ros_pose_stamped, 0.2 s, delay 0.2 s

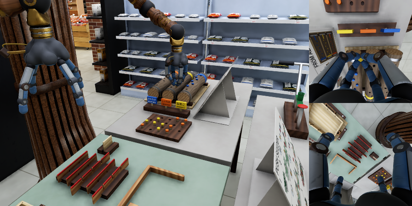R 474 -422 339, 0 0 -100, 0 100 0, 195, tips 0 -110 179, 109 0 179, 0 109 179, -109 0 179. L 573 312 161, 1 -1 -100, -68 -73 0, 10, tips 0 15 179, 15 0 179, 0 -14 179, -15 0 179. Base. Camera 1101 -882 621, -45 79 -41, 87 48 -2
right_pose: {position: {x: 0.4738, y: -0.4223, z: 0.3391}, orientation: {x: 0.000, y: -1.000, z: 0.000, w: 0.001}}
right_gripper: {position: 0.1954}
right_thumb: {thumb_x: 0.0000, thumb_y: -0.1096, thumb_z: 0.1789}
right_index: {index_x: 0.1094, index_y: 0.0000, index_z: 0.1790}
right_middle: {middle_x: 0.0000, middle_y: 0.1094, middle_z: 0.1790}
right_ring: {ring_x: -0.1094, ring_y: 0.0000, ring_z: 0.1790}
left_pose: {position: {x: 0.5731, y: 0.3119, z: 0.1614}, orientation: {x: 0.930, y: -0.368, z: 0.005, w: 0.001}}
left_gripper: {position: 0.0100}
left_thumb: {thumb_x: 0.0000, thumb_y: 0.0153, thumb_z: 0.1787}
left_index: {index_x: 0.0148, index_y: 0.0003, index_z: 0.1785}
left_middle: {middle_x: 0.0000, middle_y: -0.0143, middle_z: 0.1788}
left_ring: {ring_x: -0.0149, ring_y: 0.0004, ring_z: 0.1787}
base: {forward: 0.0000, left: 0.0000, turn_left: 0.000}

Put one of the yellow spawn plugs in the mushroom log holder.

right_pose: {position: {x: 0.4737, y: -0.4220, z: 0.3392}, orientation: {x: 0.000, y: -1.000, z: 0.000, w: 0.001}}
left_pose: {position: {x: 0.5488, y: 0.4090, z: 0.1845}, orientation: {x: 0.930, y: -0.368, z: 0.001, w: 0.001}}
left_gripper: {position: 0.0000}
left_thumb: {thumb_x: 0.0000, thumb_y: 0.0074, thumb_z: 0.1743}
left_index: {index_x: 0.0034, index_y: 0.0001, index_z: 0.1716}
left_middle: {middle_x: -0.0001, middle_y: -0.0023, middle_z: 0.1719}
left_ring: {ring_x: -0.0027, ring_y: 0.0003, ring_z: 0.1718}
base: {forward: -0.0001, left: 0.0000, turn_left: 0.000}
